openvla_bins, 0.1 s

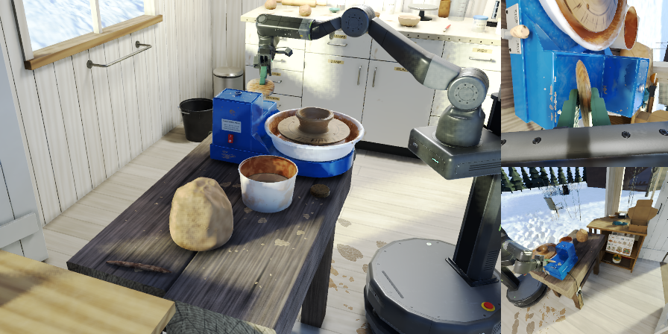R 45 -311 1841, -12 91 -40, -8 -41 -91, 14. Base. Camera 801, 1 -88 -47

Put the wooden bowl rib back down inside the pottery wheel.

126 132 126 128 127 128 0 128 128 128
